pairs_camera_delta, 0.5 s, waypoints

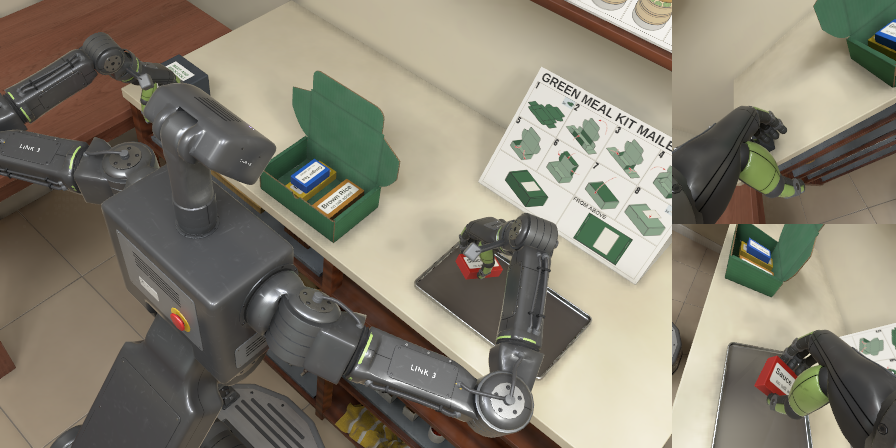R 273 74 1424, -5 65 76, -35 -72 60, 44, tips 15 17 124, 21 76 125, 3 76 125, -12 72 121, -28 73 109. L -387 -260 1622, -4 65 76, -66 55 -51, 70, tips 15 -4 125, 21 -89 125, 4 -89 125, -13 -89 122, -27 -88 110. Base. Camera 2084, 5 -65 -76

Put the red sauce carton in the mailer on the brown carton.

R: position x=-99 y=-57 z=+38 rotation rx=+0.4 ry=-6.7 rz=-7.8 grip=-15 thumb thumb_x=+2 thumb_y=+25 thumb_z=-6 index index_x=+0 index_y=-16 index_z=-3 middle middle_x=+0 middle_y=-8 middle_z=-2 ring ring_x=+0 ring_y=-1 ring_z=+0 little little_x=+0 little_y=+0 little_z=+0 | L: position x=+0 y=+0 z=+1 grip=+1 thumb thumb_x=+0 thumb_y=+0 thumb_z=+0 index index_x=+0 index_y=+0 index_z=+0 middle middle_x=+0 middle_y=+0 middle_z=+0 ring ring_x=+0 ring_y=+0 ring_z=+0 little little_x=-1 little_y=-4 little_z=-1 | base forward=+0 left=+0 turn_left=+0.0
